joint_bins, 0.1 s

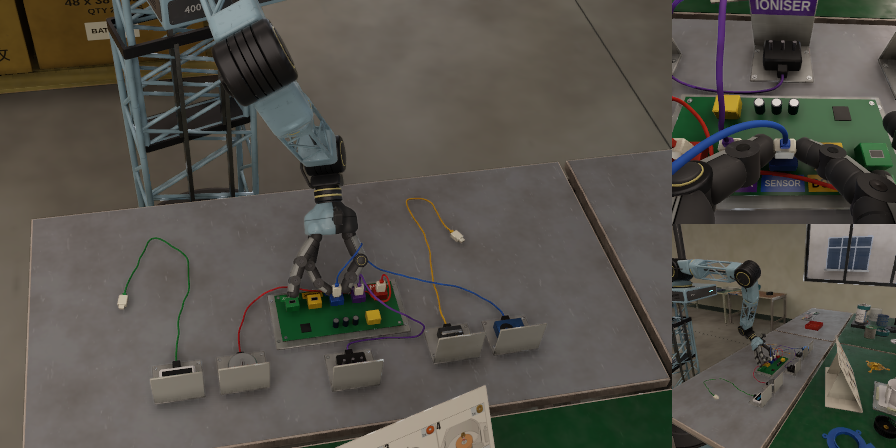R joints 11 86 25 119 22 -81 72, 638 56 60, 74 -24 -63, -31 -95 0, 15, tips 0 -20 175, 30 94 176, 0 18 177, -30 94 176. Torso joints 779. Camera 1680 -547 1569, -59 33 -74, 45 89 4

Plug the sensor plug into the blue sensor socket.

128 128 128 128 128 128 128 0 128 128 128 128 128 128 128 128 128 128 128 128 128
